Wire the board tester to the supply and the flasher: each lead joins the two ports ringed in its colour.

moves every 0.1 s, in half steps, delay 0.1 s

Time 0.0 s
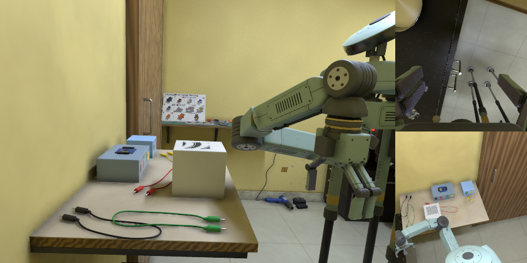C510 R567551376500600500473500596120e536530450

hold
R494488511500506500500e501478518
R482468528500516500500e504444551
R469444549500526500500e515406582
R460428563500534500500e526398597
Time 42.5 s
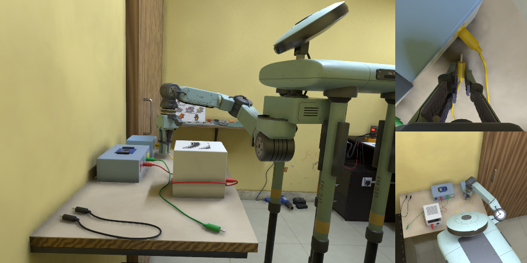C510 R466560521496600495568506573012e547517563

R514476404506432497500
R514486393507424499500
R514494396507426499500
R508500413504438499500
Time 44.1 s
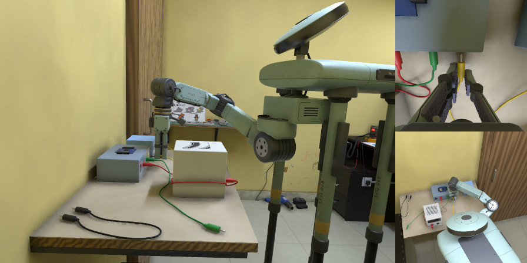C510 R464559489499600500497500600012e524517554

R480500499
R479500501
R479500501
R480500499
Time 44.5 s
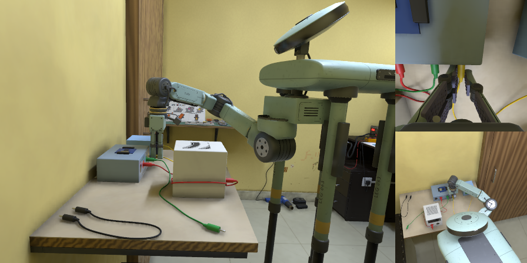C510 R461559489500600500497500600012e522517552

R480500499
hold
R486500500
hold
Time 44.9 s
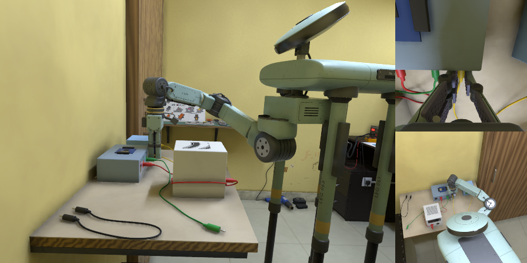C510 R460559489501600501497500600012e521517552

hold
R494500500
R501502501
R503500500
R503500500
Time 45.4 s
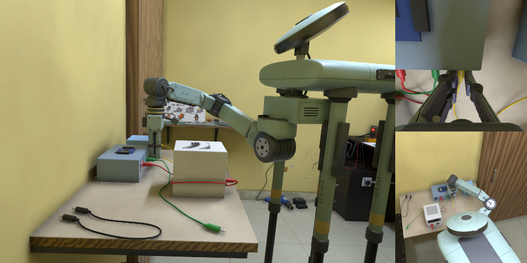C510 R460559489499600500497500600012e522517553

hold
hold
R503500500500500500518
hold
hold
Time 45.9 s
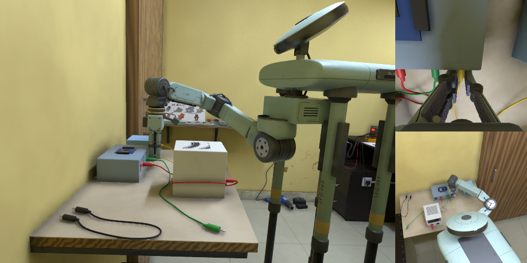C510 R460559489499600500497500600013e522517553

R500500500
hold
hold
hold
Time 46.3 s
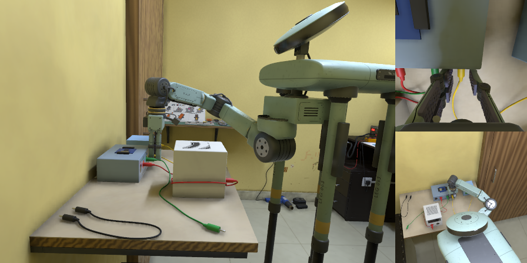C510 R460559489499600500497500600030e522517553

hold
R500470500
R500442497500502500500
R503434477500518500500
R506444453500538500500
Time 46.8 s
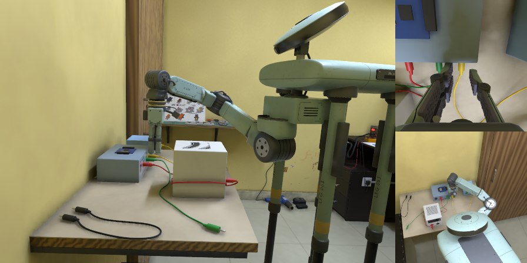C510 R460550487499600500502500600030e521512550

R508468427500562500500e486438456
R511488401499582499500e472446447
R514500390499590499500e456466442
R513502389500592500500e438498443
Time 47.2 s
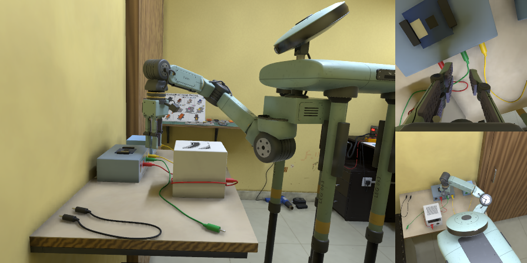C510 R463545468500600501555500584030e515501539

R515500387500596500500e425516438
R515500384499598501500e427518431
R515500382499600501500e437508422
R515500384497598500500e443506416
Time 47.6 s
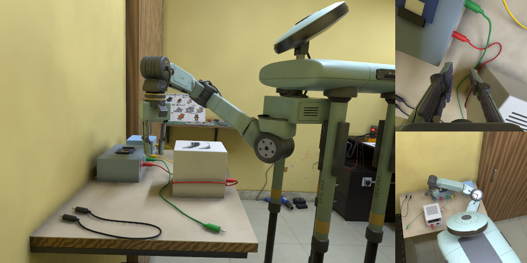C510 R466545443500600501597500526030e500504523

R515500384497598500500e446510411
R515502382499600501500e455502405
R522504386499602501500e466498406
R533504395499598501500e471506414
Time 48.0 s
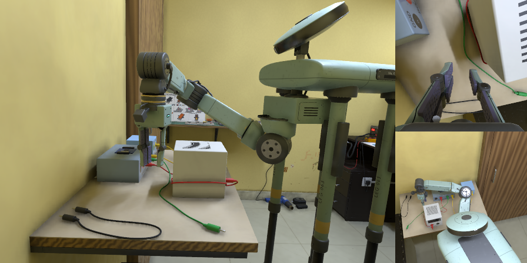C510 R470546417501600501589500454030e490504502

R547510407499598501500e484498425
R563516413499600501500e489498433
R576520426499596501500e499488446
R585524433497596500500e500492448
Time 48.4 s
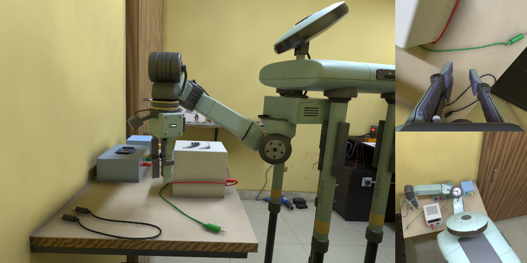C510 R483549398500600501536501407030e487503487

R589524437499596501500e485524440
R588524439500594500500e479540432
R578522446499584499500e493518438
R559516461499562499500e498512455
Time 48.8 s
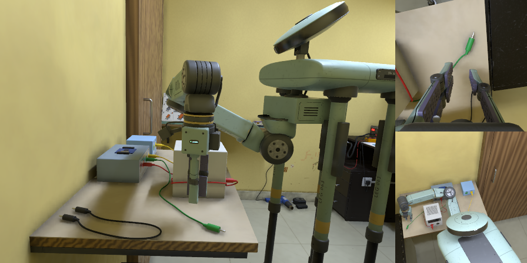C510 R502554385500600500469500405030e485507473

R535508478500536500500e495516472
R512504492500516500500e496512487
hold
hold
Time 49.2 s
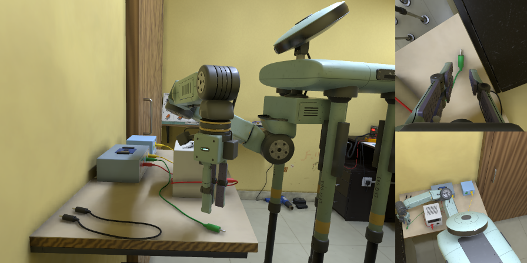C510 R506555382500600500454500411030e485509469

R500528500499500499493
R497556500
R497560500500500500500
R499548501
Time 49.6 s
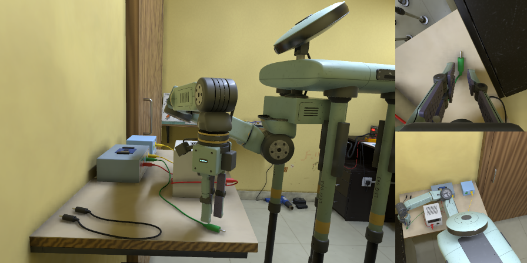C510 R505564382501600500454500411023e483513469

R501526501
R500508500
R500500500
R500500500500500500477
hold
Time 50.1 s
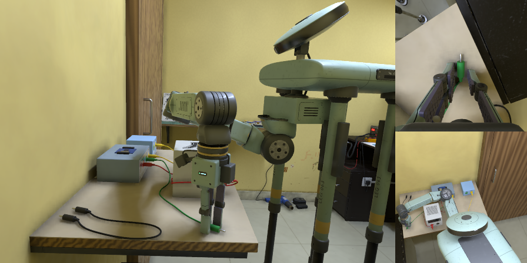C510 R506568382500600500454500411023e483514470

hold
hold
hold
hold
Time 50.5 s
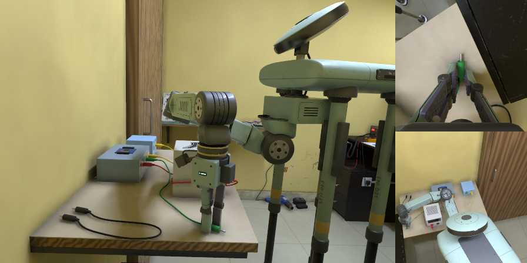C510 R506568382500600500454500411012e483514470

hold
hold
hold
hold
R497470503500498500500
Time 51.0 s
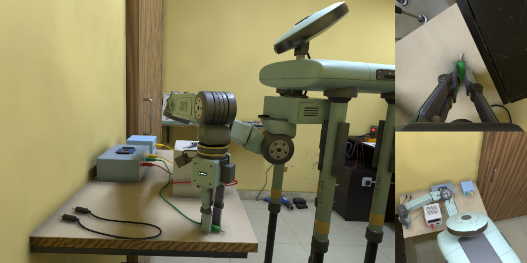C510 R506568382500600500454500411012e483514470

R488442508500490500500
R462440527500470500500
R434452546500448500500e490516545
R413466560500430500500
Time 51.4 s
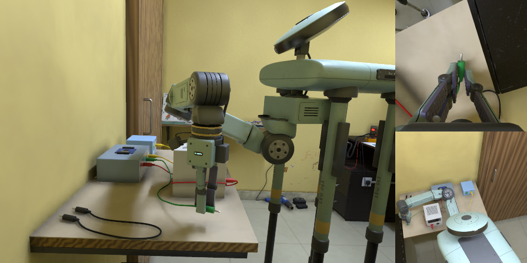C510 R498556388500600499474500403012e483513475

R403476567500422500500
R406480572501420501500e502502567
R411482578501418501500e509492571
R427484594501412501500e515492582
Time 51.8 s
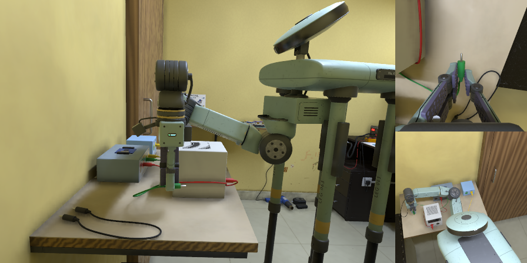C510 R478551403501600500533499406012e482516490

R445490607500410500500e523490597
R470494614501416501500e530492601
R487498617501418501500e540492603
R494500621501416501500e548498606
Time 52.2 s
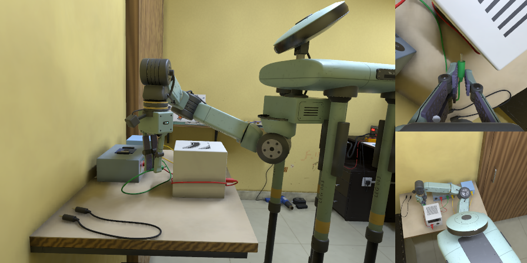C510 R469549428500600500583500444012e489515512

R495500626501416499500e554504603
R495500623501418499500e561500597
R497502619501420499500e568494590
R498502620503420500500e574496584
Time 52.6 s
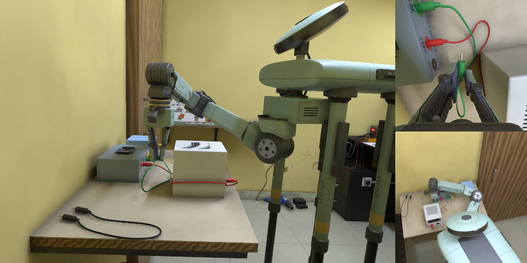C510 R468550454500600500600500502012e502515534

R499504624503418500500e581498580
R501506623501418499500e584500572
R502508619501420499500e587500563
R504510620503418500500e592496556
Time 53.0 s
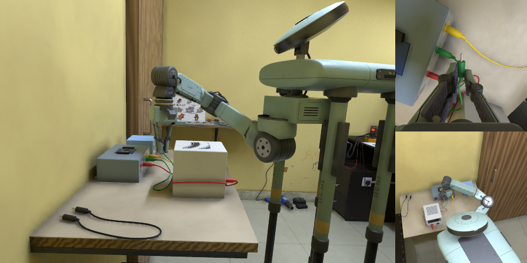C510 R468551481500600500581500558012e520515551

R505510622503418500500e585510552
R505510622501418501500e579516543
R504512618500420500500e581504533
R504512612501424499500e574494523
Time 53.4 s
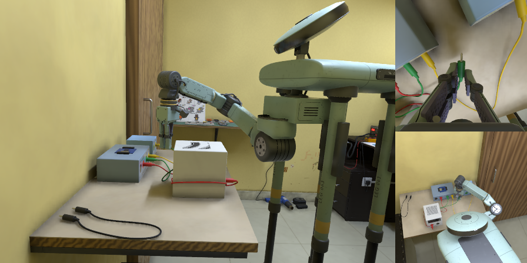C510 R470553508499600499533501594012e539517561

R500512596503434500500e555502517
R490524568501454501500e525516512
R482534533501476501500
R486526508
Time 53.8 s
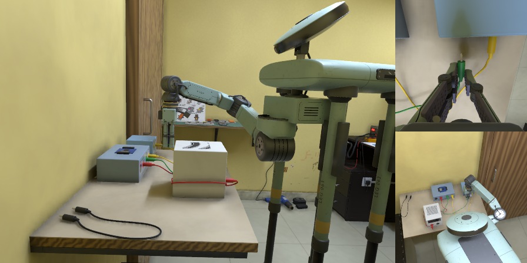C510 R468558523499600499499501600012e546520564

hold
R499500499500500500500
hold
hold
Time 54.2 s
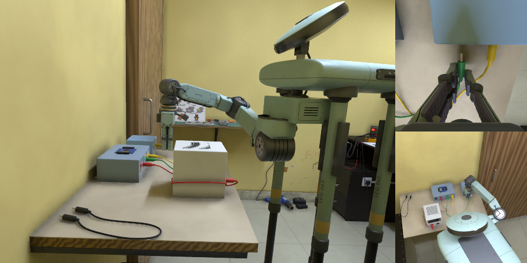C510 R467560523499600500498500600012e545520564

R493500501500498500500
R486498502500496500500
R482500501
R482500498500498500500
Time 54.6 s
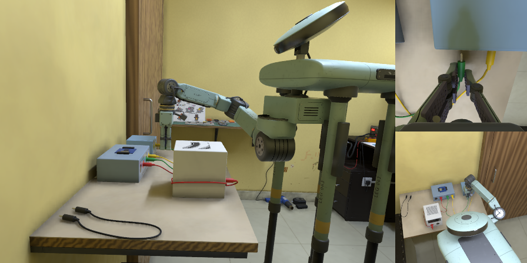C510 R464559523499600500496500600012e543521563

R480500499
R480500499
R480500499
R479500501
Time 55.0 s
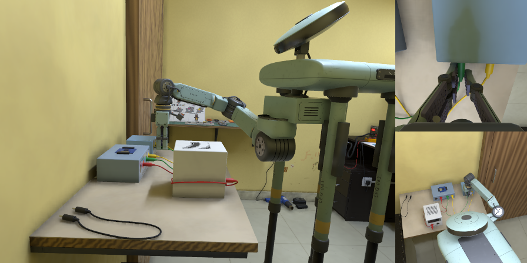C510 R461559523500600500496500600012e539520562

R479500501
R477500499
hold
hold
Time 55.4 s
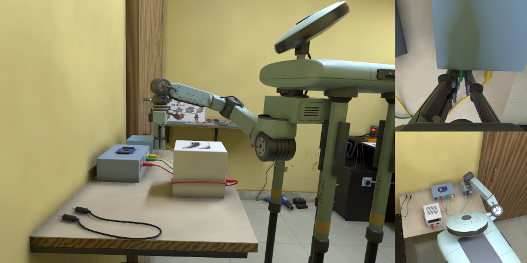C510 R459559523501600500496500600012e537520561

R494502500
R501502501
R503502500
hold
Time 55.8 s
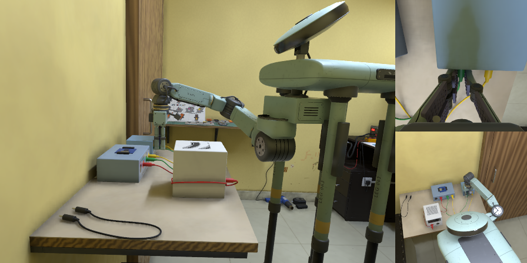C510 R459559523499600500496500600012e539520562

hold
R503500500500500500518
hold
hold
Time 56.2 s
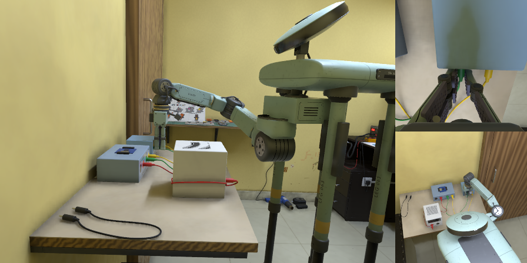C510 R460559523499600500496500600016e539520562

R500500500
hold
hold
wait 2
R500470500
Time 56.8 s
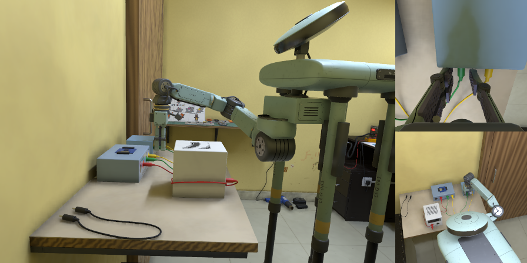C510 R460559523499600500496500600030e539521562

R499438496
R494428473500502500500
R489434445500504500500
R481452413500506500500e454454461
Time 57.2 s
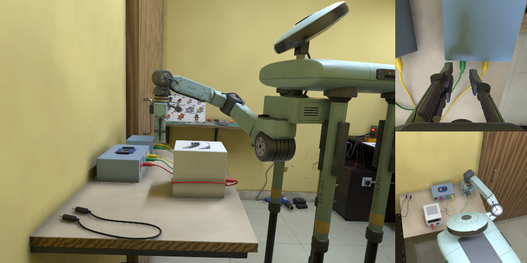C510 R459547519499600500497500600030e535513558

R478470392500506500500
R476478382500506500500
R475478383500508500500
R476478382500508500500
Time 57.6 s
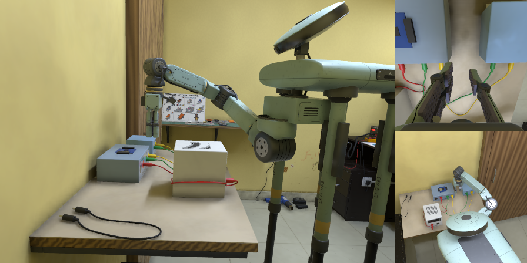C510 R454540496499600500501500600030e522505546

R477478379500508500500
R476480382500508500500e430490429
R475484380497506500500e427500426
R474498379497506500500
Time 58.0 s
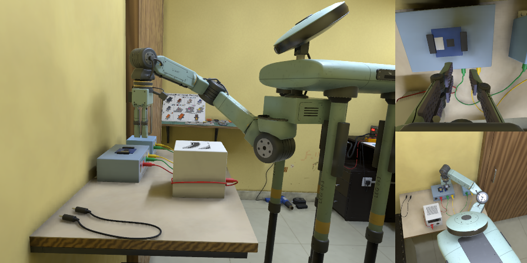C510 R449535470500600501507499600030e506502530

R475510378499508501500
R476522382500508503500
R476532382499508501500
R475538386499506501500
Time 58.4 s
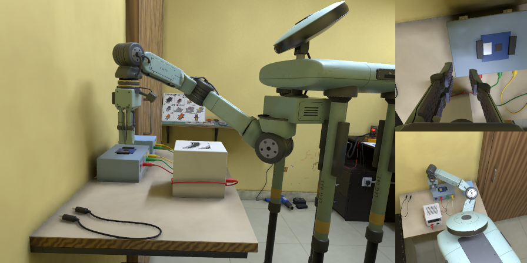C510 R444538444500600500513500599030e494502511

R476540385499506501500
R476540385499508501500
R475540386499508501500
R476540388499506501500
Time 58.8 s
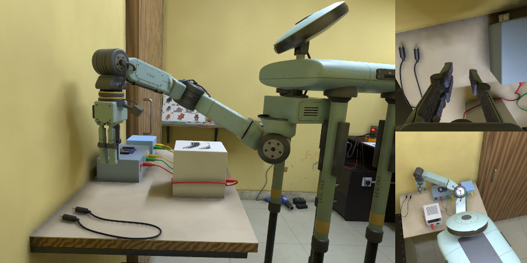C510 R439547419501600500519500598030e486506490

R476540390499506501500
R480532415499506501500
R486524439499504501500
R491514467
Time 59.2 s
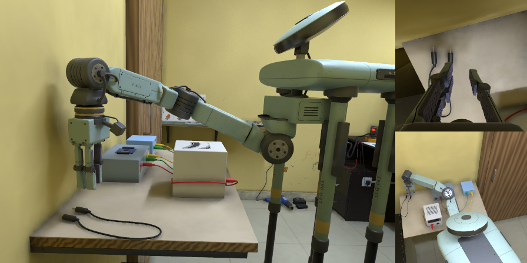C510 R435554397501600500523500597030e484512469

hold
hold
hold
R499528501500506500493
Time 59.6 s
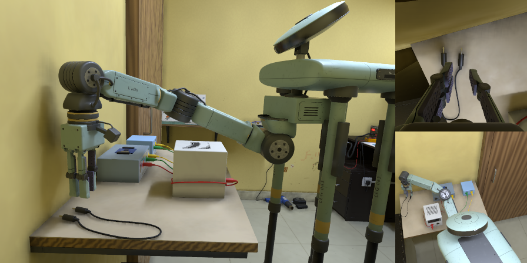C510 R434555395500600500523500597030e484512468

R497556500500510500500
R497562500500508500500
R500548500
R501526501
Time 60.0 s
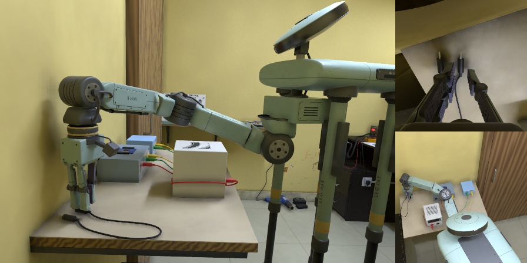C510 R434566395500600500528500596023e482517471

hold
R500500500
R500500500500500500477
hold
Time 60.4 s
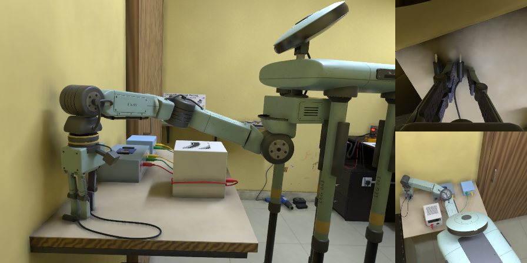C510 R434568395500600500528500596023e481517471

hold
hold
hold
hold
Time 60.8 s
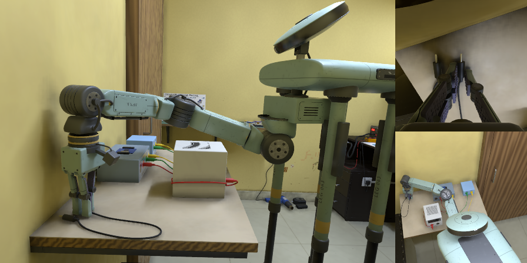C510 R434568395500600500529500596012e481517471

hold
hold
hold
hold
R503472500
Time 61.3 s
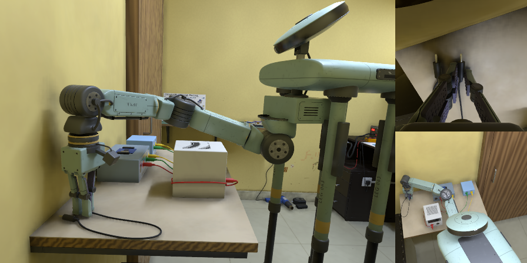C510 R434568395500600500529500596012e481517471

R514444503
R544440511500496500500
R574458521500492500500e514458553
R598474528500488500500e512470571
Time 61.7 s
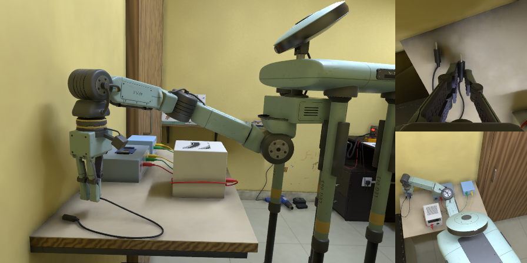C510 R443557397499600499526501597012e484510477

R609484540501486499500e505494578
R597490562501484499500e507502589
R578494586501484499500
R549498605500484497500
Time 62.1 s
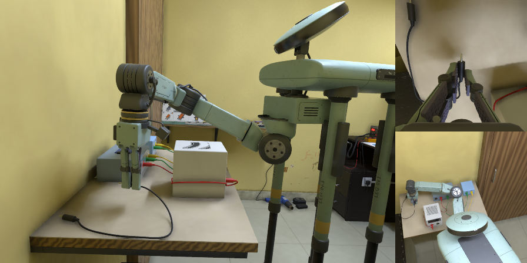C510 R463554410498600500515501599012e486508496

R525500617500486497500
R509502623502486496500
R505502622503486497500
R505502616501486499500
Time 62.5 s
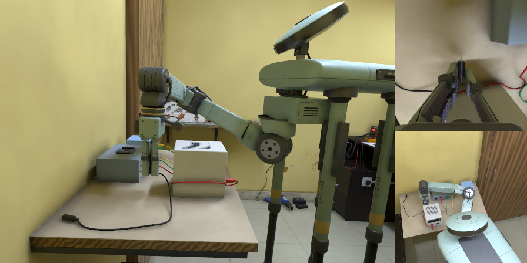C510 R467554435499600499504501600012e494512520

R504506603500488500500e551508584
R502522572e542504559
R502534540501496499500
R500526514
